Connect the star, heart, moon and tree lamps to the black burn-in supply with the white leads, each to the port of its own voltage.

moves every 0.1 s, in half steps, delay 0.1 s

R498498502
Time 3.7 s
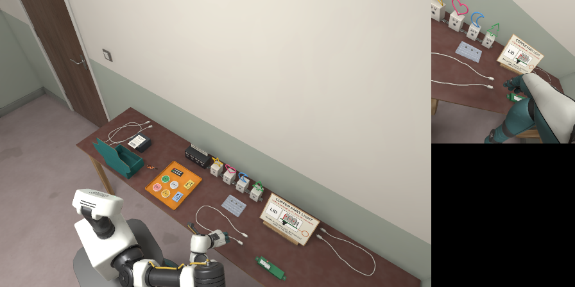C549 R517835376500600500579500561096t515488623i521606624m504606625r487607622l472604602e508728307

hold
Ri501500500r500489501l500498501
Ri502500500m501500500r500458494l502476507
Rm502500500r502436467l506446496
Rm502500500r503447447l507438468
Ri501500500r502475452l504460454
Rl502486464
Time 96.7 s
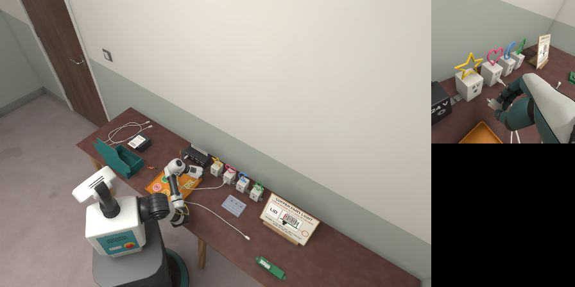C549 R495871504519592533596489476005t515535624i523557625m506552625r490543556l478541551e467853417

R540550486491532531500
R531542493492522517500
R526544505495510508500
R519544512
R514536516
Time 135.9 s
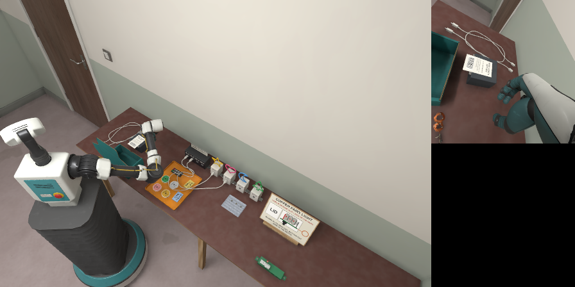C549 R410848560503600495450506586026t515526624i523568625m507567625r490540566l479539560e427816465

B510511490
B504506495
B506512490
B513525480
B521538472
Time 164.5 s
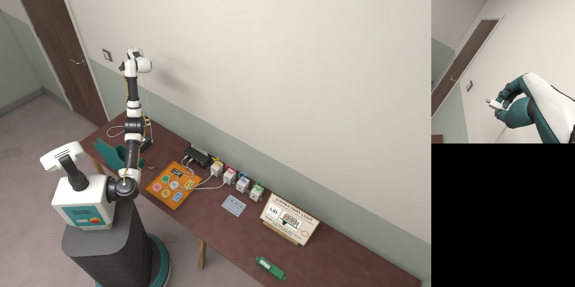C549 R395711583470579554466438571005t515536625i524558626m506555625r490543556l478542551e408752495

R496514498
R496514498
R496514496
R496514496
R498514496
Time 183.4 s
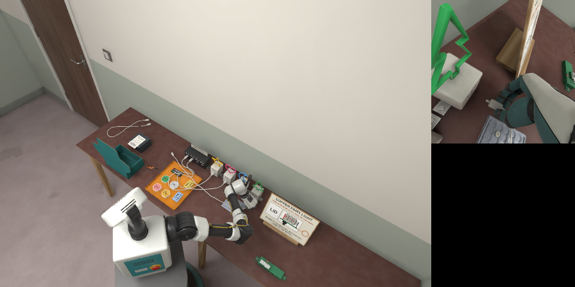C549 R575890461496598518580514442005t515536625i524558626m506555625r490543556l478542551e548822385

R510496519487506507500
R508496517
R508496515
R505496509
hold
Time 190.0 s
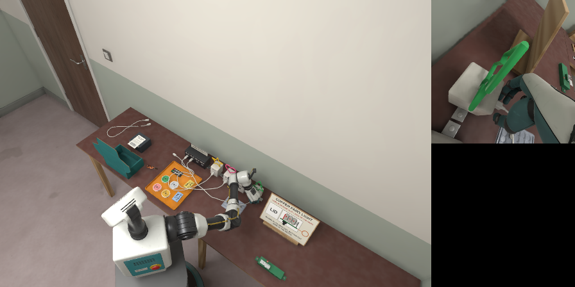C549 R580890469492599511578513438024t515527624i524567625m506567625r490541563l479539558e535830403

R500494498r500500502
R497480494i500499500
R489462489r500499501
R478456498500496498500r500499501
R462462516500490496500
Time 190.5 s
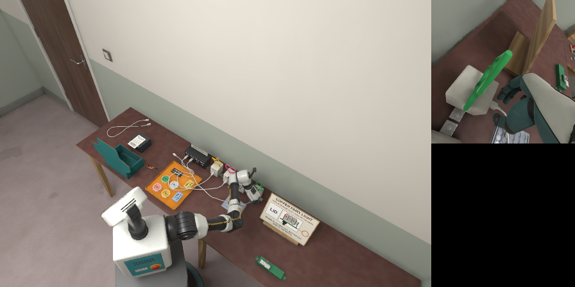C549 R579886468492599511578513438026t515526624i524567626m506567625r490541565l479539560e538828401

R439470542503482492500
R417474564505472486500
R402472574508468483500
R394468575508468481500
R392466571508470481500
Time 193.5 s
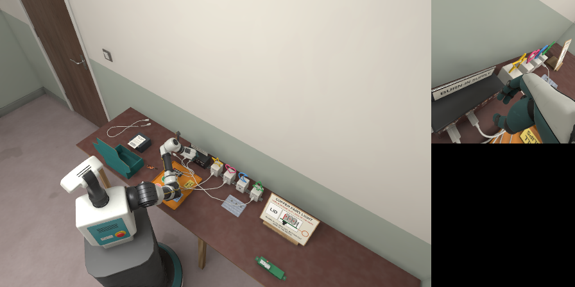C549 R478870538509597521599494487026t515526624i524567625m506567625r490540566l479539560e453843452

hold
hold
hold
hold
hold
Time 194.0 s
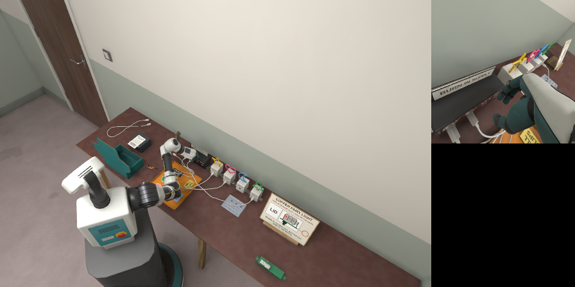C549 R478870538509597521599494487026t515526624i524567625m506567625r490540566l479539560e452843452

R498496498500498500500
R485498505500488500500
R470502513502476498500
R453504523502460496500
R438506532505448494500
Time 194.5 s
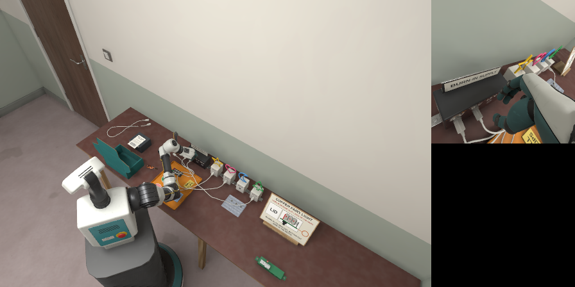C549 R474871540507597523600493500026t515526624i524567625m506567625r490540566l479539560e451844451

R430506535507442493500
R428510535507438491500
R428514533507436487500
R435520529508440485500
R445530524505450486500
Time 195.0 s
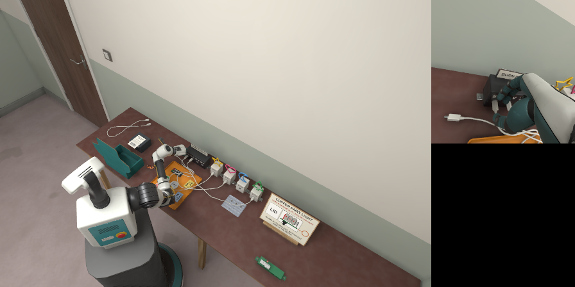C549 R455874550501595530583483553026t515526624i524567625m506567625r490540566l479539560e445849445

R462540520503462488500
R478548518503478494500
R490546515
R497526508
hold
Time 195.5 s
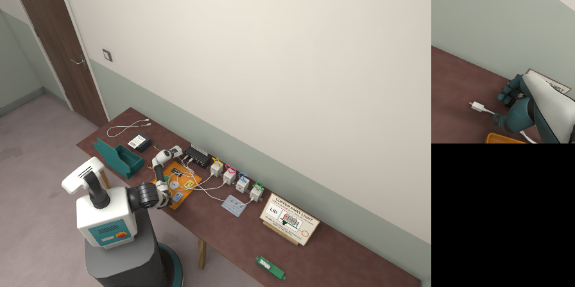C549 R447886556500595532567476571026t515526624i524567625m506567625r490540566l479539560e441850443

hold
hold
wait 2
R495504512488498501500
R491512525476498503500
R488516535465496506500
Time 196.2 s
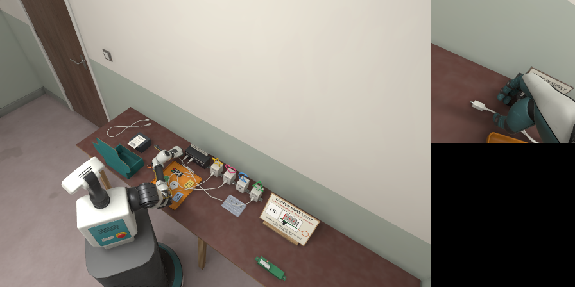C549 R447887557500596528567479572026t515526624i524567625m506567625r490540566l479539560e440849445

R486524535463494508500
R489528525475496505500
R493534513
R496530504
R498518498
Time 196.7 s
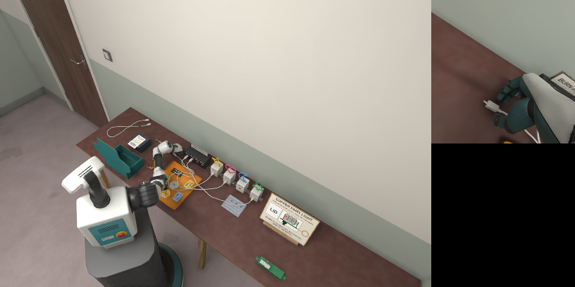C549 R444896564494600504565501576026t515526624i524567625m506567625r490540566l479539560e433837462

R500506496
R498502496
hold
hold
Rt500505500i500495500m500496501
hold
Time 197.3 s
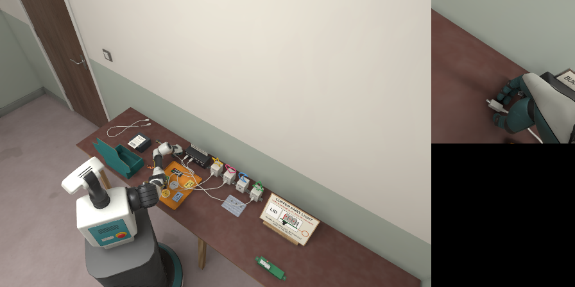C549 R444898564495600505565500576026t515526624i524567625m506567625r490540566l479539560e433837463

Rt500505500i500495500
Rt500504500i500494500m500495500
Rt500504500i500495500m500495500
Rt500504500i500494500m500495500
Rt500505500i500494500m500495500
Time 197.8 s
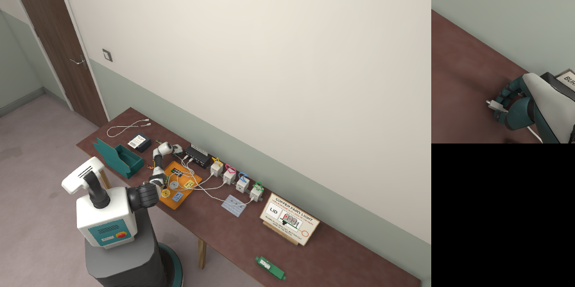C549 R444898565495600505565499576012t515533625i524559626m506561625r490540566l479539560e433837463

Rt500500499i500499499m500495500
Rm500495500
Rt500506498i499494498m500499499
Rt501517495i498490498m500496498r500500498l500501498
Rt503526491i497486496m499493496r500500497l501500497
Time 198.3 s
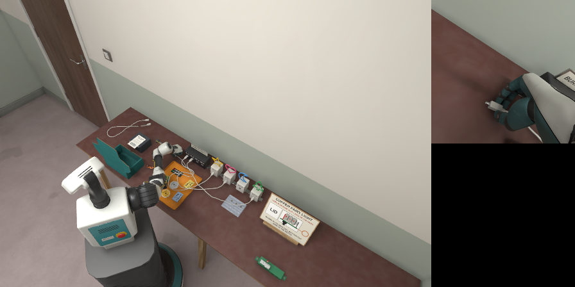C549 R444898565495600505565500576008t515533624i524557625m506556625r490540566l479539560e433837463

Rt503528489i497485494m499490495
Rr500500497l501501497
Rr500500497l501500497
hold
Rr500500497l500500498
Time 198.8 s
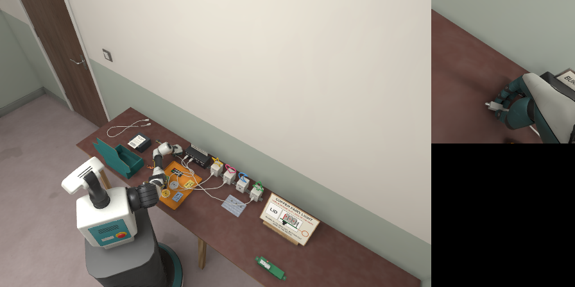C549 R444898564494600505565500576006t514535624i525555626m506556624r490540561l479540555e433837463

R495496489
R484488476r500501497l500500498
R476478463
R471470455m499489495l500501498
R470466457502506504500
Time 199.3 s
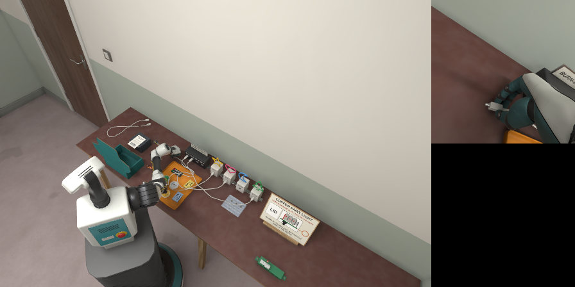C549 R441896559494600505565500576005t513535624i525555626m506557625r491541558l479539553e433841458

R473458465505514513500r499501499
R480458460504524523500
R485470436501536532500
R496474419498544536500r500501499l500501499
R513470413496546536500
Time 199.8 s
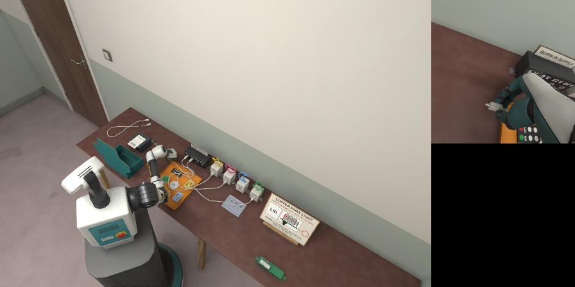C549 R434887545477597511579512560005t513535624i525555626m506557625r490541557l478541552e435848447

R529460415496548534500
R541450418497550532500
R550448427497550528500
R557450436496550522500
R564464448494550517500
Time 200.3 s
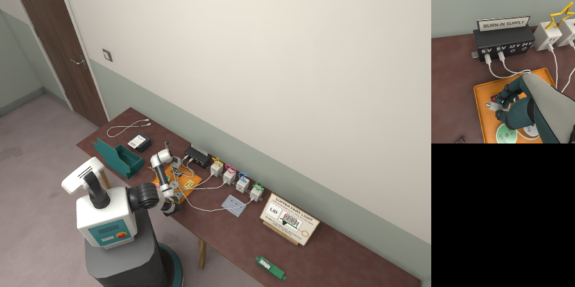C549 R444875524458587525590538519005t513535624i525555626m506557625r490542556l478542551e454852433

R570484465493550513500
R572502481491552513500
R571518493490554515500
R562526502490554517500
R550528505492550517500
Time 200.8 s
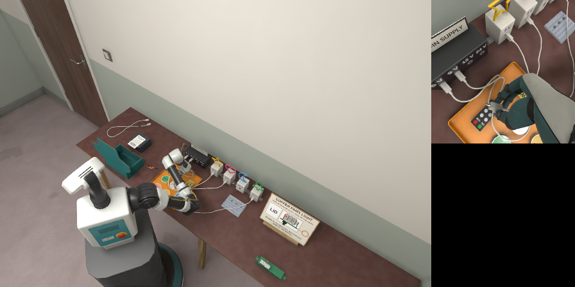C549 R463875518461584539582551472005t513535624i525555626m506557625r490542556l478542551e481841430

R539530512497538514500
R532536517499518506500
R526540521500506502500
R518540522
R510530515
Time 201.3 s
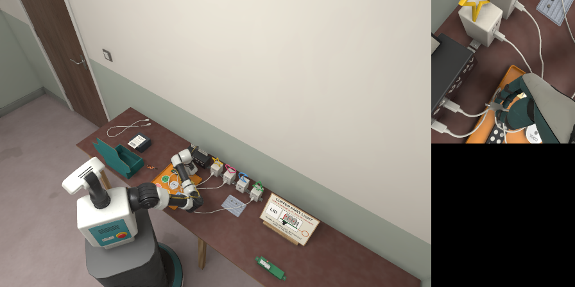C549 R473886523464582545568556453005t513535624i525555626m506557625r490542556l478542551e485837433

R503512506
hold
hold
R505498509494506503500
R512500519485512508500
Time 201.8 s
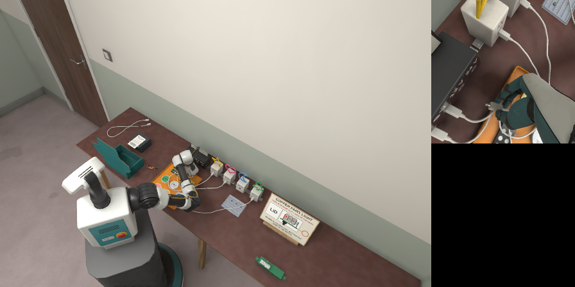C549 R475889525464582545568556453005t513535624i525555626m506557625r490542556l478542551e482839434

R517500528478516514500
R521502532474520517500
R517500530478516514500
R514498524487510509500
R514496520
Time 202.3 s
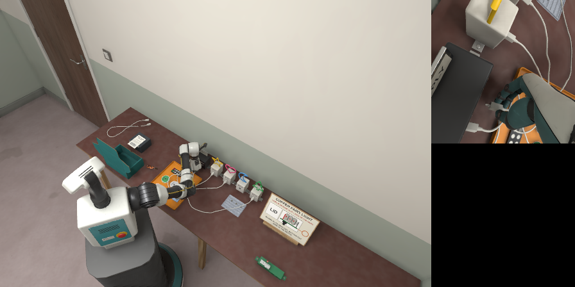C549 R479890533459585534553553433005t513535624i525555626m506557625r490542556l478542551e473835451

R512496515
R505496509
R502496502
hold
hold
hold
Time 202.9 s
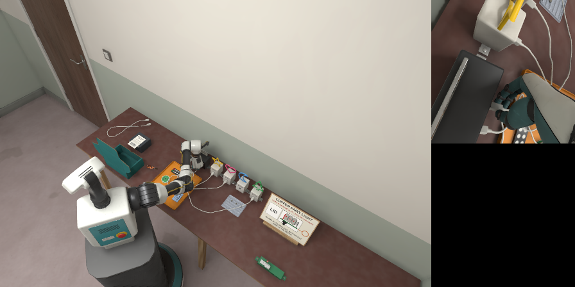C549 R482890536459585534552552432005t513535624i525555626m506557625r490542556l478542551e470832457

R500496500
R502496504
R504496504
R504496504
R504496504
hold
